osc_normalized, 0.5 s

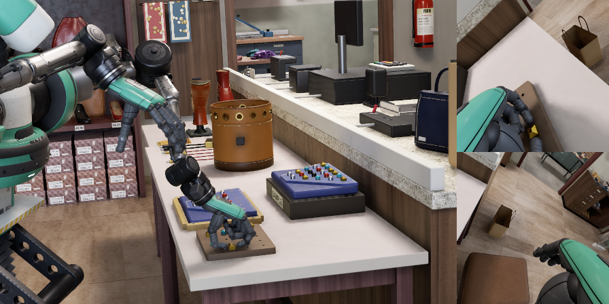R 409 -125 327, 0 0 -100, 100 0 0, 96, tips 15 -12 123, 21 106 124, 4 106 125, -13 107 122, -28 104 102. L 500 188 14, -1 -1 -100, -95 -32 1, 12, tips 18 -28 107, 17 -66 108, 7 -44 75, -10 -40 66, -21 -39 59. Camera 790 -1491 590, -16 97 -20, 99 16 -6

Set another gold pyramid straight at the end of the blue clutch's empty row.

[0.000, 0.000, 0.000, 0.000, 0.000, 0.000, -1.00, 0.000, 0.000, 0.000, 0.000, 0.000, 0.000, 0.000, 0.000, 0.000, 0.000, 0.000, 0.000, 0.000, 0.000, 0.000, -0.001, -0.001, -0.006, 0.000, 0.000, 0.000, 0.90, 0.001, -0.032, 0.000, 0.007, 0.032, 0.000, 0.000, 0.000, 0.000, 0.000, 0.000, 0.000, 0.000, 0.000, 0.000]
